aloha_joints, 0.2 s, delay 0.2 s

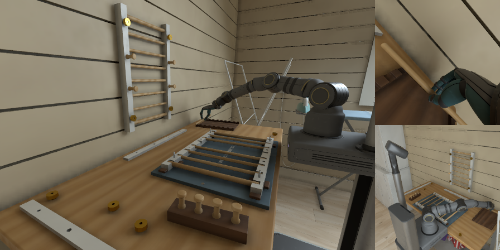R joints 37 73 23 44 24 24 -60, 698 -242 40, 26 1 -97, 97 5 26, 7, tips 13 29 105, 18 49 106, 3 49 105. Torso joints 575. Base. Camera 211 922 309, 45 -86 -24, -88 -47 0
[0.652, 1.281, 0.403, 0.762, 0.420, 0.425, -1.053, 0.09, 0.013, 0.029, 0.105, 0.018, 0.049, 0.106, 0.003, 0.049, 0.105, 0.575, 0.000, 0.000, 0.000]

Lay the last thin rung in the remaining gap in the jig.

[0.819, 0.955, 0.583, 1.317, 0.438, 0.317, -1.188, 0.00, 0.014, 0.043, 0.100, 0.017, 0.040, 0.103, 0.003, 0.045, 0.103, 0.575, 0.000, 0.000, 0.000]
